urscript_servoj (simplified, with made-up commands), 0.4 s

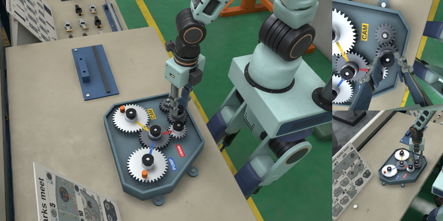R joints -12 9 -20 145 6 26 -127, 299 -32 101, 0 0 -100, -91 -41 1, 31. Torso joints 405. Base. Camera 605 551 828, -27 -60 -75, -94 34 7
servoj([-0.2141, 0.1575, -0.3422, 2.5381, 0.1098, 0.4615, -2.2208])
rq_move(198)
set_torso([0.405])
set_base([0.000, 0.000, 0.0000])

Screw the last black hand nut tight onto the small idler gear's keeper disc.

rq_move(169)
